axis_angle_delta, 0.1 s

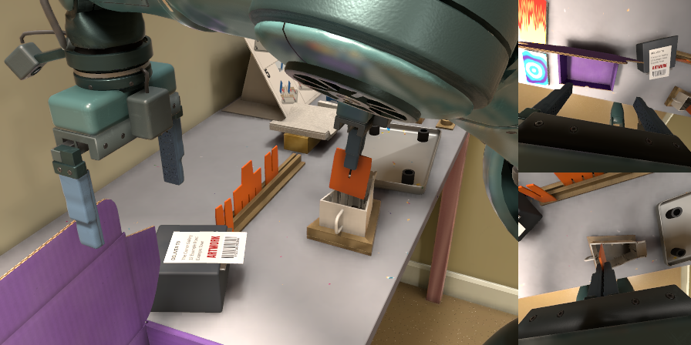R 353 -85 148, 12 0 -99, -1 -100 0, 2. L 429 331 288, 0 0 -100, 0 -100 0, 110. Base. Camera 110 656 555, 43 -76 -48, -88 -47 -4

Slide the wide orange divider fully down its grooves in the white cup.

right position: -0.2 0.0 -0.4; rotation: -0.90 0.41 0.16 0.5; gripper: 0.0
left position: 0.0 0.0 0.0
base: 0.0 0.0 0.0
